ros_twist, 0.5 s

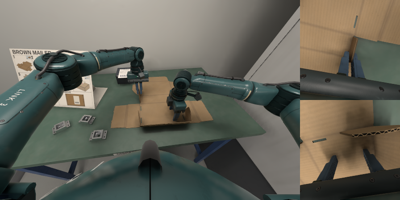R 432 -124 15, 0 1 -100, -99 -10 0, 64. L 560 63 54, -17 -2 -99, -10 100 0, 8. Base. Head 0 46. Camera 108 1 446, 70 0 -71, 0 -100 0

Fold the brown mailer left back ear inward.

right_twist: {linear: {x: 0.000, y: 0.000, z: 0.000}, angular: {x: 0.00, y: 0.00, z: 0.00}}
right_gripper: {position: 0.064}
left_twist: {linear: {x: -0.024, y: -0.001, z: 0.017}, angular: {x: 0.00, y: 0.00, z: 0.00}}
left_gripper: {position: 0.005}
cmd_vel: {linear: {x: 0.000, y: 0.000}, angular: {z: 0.000}}
head: {pan: 0.00, tilt: 0.00}
